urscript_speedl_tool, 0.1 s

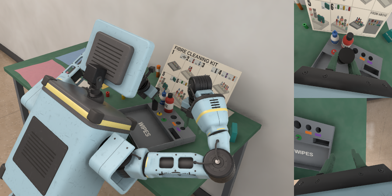R 232 769 937, 1 100 0, 77 0 -64, 52. L 86 782 1164, 50 77 40, 62 1 -79, 29. Base. Camera 920, 3 56 83, 100 -6 0

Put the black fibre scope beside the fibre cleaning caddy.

speedl(in_tool([0.000, 0.000, 0.000, 0.00, 0.00, 0.00]), a=5) # right
rq_move(135) # right
speedl(in_tool([0.036, 0.177, 0.046, -0.06, -0.02, 0.02]), a=5) # left
rq_move(255) # left
set_base([0.000, 0.000, 0.00])
